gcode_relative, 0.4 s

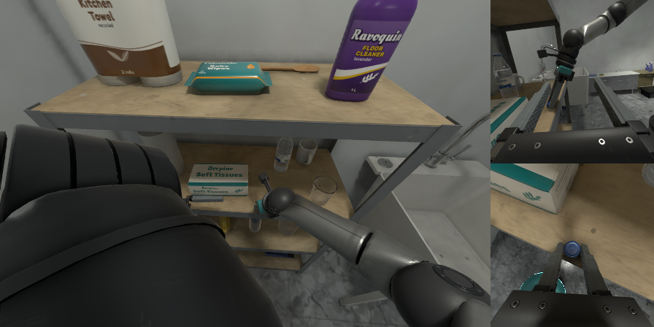R 322 264 912, 19 42 -89, 91 -42 -1, 31. L 158 298 1018, 71 -69 12, -69 -72 -1, 80. Head 49 46. Camera 63 61 1479, 46 52 -72, 75 -66 0

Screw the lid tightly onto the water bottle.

T1 G91 G1 X-1.4 Y-1.3 Z20.2 A0.1 B0.1 C0.5 S24.3
